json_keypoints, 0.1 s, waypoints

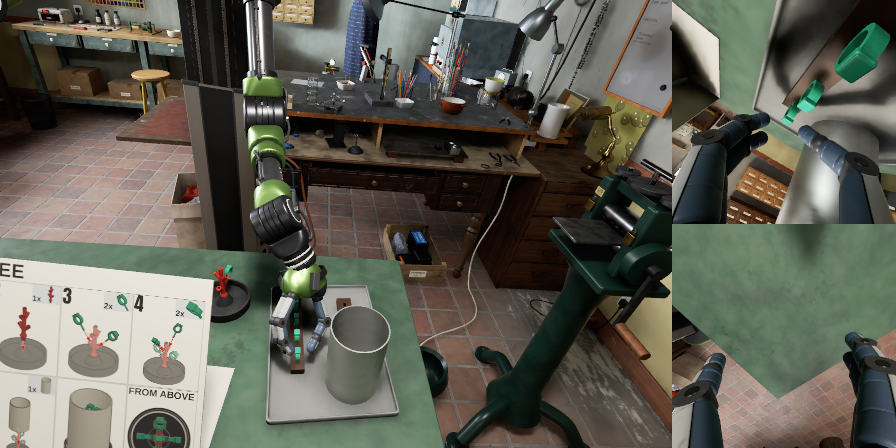R 700 -197 203, 1 0 -100, 95 -31 1, 126, tips 0 -75 146, 12 74 147, -12 74 147. L 639 536 63, 67 17 -72, -57 73 -37, 32, tips 0 24 145, 12 -24 147, -12 -25 146. Base. Camera 1060 661 631, -82 -16 -56, -25 97 9
{"right": {"points": [699.1, -197.0, 323.4, 630.4, -174.6, 202.9, 769.3, -219.8, 203.8], "thumb": [0.0, -74.9, 145.6], "index": [11.5, 73.6, 146.7], "middle": [-11.5, 73.6, 146.7]}, "left": {"points": [558.1, 516.2, 148.9, 624.3, 555.3, 53.3, 653.8, 517.6, 72.1], "thumb": [0.0, 24.5, 145.3], "index": [11.5, -23.6, 146.6], "middle": [-11.5, -24.7, 146.1]}, "base": [0.0, 0.0, 0.000]}

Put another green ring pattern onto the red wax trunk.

{"right": {"points": [698.9, -197.3, 323.2, 630.4, -175.0, 202.6, 769.3, -220.2, 203.8]}, "left": {"points": [558.1, 516.0, 142.0, 627.9, 550.6, 48.7, 650.3, 521.9, 63.0], "thumb": [0.0, 17.8, 145.3], "index": [11.5, -15.9, 146.6], "middle": [-11.5, -18.5, 146.1]}, "base": [0.0, -0.2, -0.001]}
